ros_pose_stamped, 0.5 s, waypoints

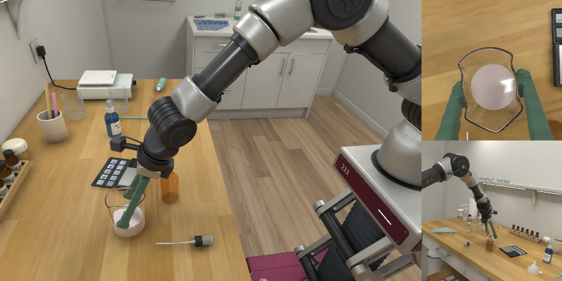R 754 -2 67, 42 -3 -91, -6 -100 0, 69. Camera 656 421 567, -17 -79 -59, -99 16 6
pose: {position: {x: 0.7539, y: -0.0019, z: 0.0672}, orientation: {x: 0.976, y: -0.027, z: 0.216, w: 0.008}}
gripper: {position: 0.0692}

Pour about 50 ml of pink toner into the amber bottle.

pose: {position: {x: 0.7564, y: -0.0177, z: 0.1021}, orientation: {x: 0.969, y: -0.040, z: 0.243, w: 0.012}}
gripper: {position: 0.0600}
